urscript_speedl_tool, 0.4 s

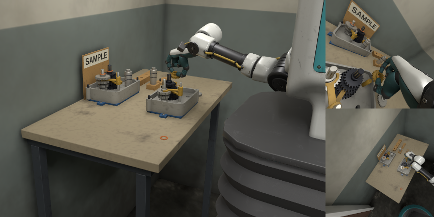R 62 360 1292, -10 97 22, -66 -23 72, 8, tips 19 30 107, 19 62 109, 6 45 63, -10 43 56, -22 42 51. Base. Camera 1261, 1 36 93, 100 -4 0

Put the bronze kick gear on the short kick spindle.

speedl(in_tool([0.028, -0.036, 0.022, 0.07, -0.14, 0.05]), a=5)
rq_move(255)
set_thumb([0.000, 0.000, 0.000])
set_index([0.000, 0.000, 0.000])
set_middle([0.000, 0.000, 0.000])
set_ring([0.000, 0.000, 0.000])
set_little([0.000, 0.000, 0.000])
set_base([0.000, 0.000, 0.000])
